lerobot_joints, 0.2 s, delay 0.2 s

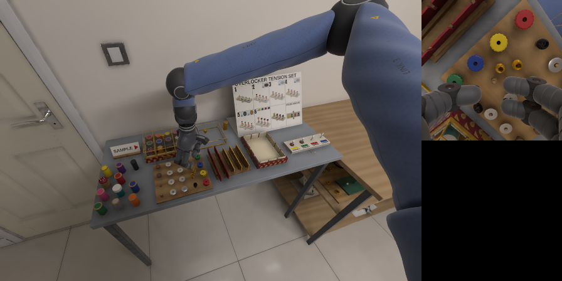R joints 105 8 -110 109 -69 8 34, 625 126 74, 0 0 -100, -92 40 0, 24, tips 0 -24 159, 15 22 160, -15 23 160. Torso joints 658. Base. Head 4 43. Camera 140 3 658, 72 5 -69, 7 -100 0
{"j1.pos": 105.4, "j2.pos": 7.8, "j3.pos": -109.5, "j4.pos": 109.0, "j5.pos": -68.9, "j6.pos": 8.5, "j7.pos": 33.5, "grip.pos": 16, "thumb_x.pos": 0.0, "thumb_y.pos": -24.0, "thumb_z.pos": 158.9, "index_x.pos": 15.2, "index_y.pos": 22.3, "index_z.pos": 159.8, "middle_x.pos": -15.2, "middle_y.pos": 22.5, "middle_z.pos": 160.3, "t1.pos": 657.9, "forward.pos": 0.0, "left.pos": 0.0, "turn_left.pos": 0.0, "pan.pos": 4.2, "tilt.pos": 43.3}

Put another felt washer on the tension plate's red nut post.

{"j1.pos": 104.1, "j2.pos": -1.4, "j3.pos": -106.9, "j4.pos": 104.6, "j5.pos": -69.9, "j6.pos": 8.9, "j7.pos": 38.8, "grip.pos": 16, "thumb_x.pos": 0.0, "thumb_y.pos": -24.5, "thumb_z.pos": 158.9, "index_x.pos": 15.2, "index_y.pos": 22.1, "index_z.pos": 160.6, "middle_x.pos": -15.2, "middle_y.pos": 22.4, "middle_z.pos": 160.3, "t1.pos": 657.4, "forward.pos": 0.0, "left.pos": 0.0, "turn_left.pos": 0.0, "pan.pos": 4.1, "tilt.pos": 43.2}
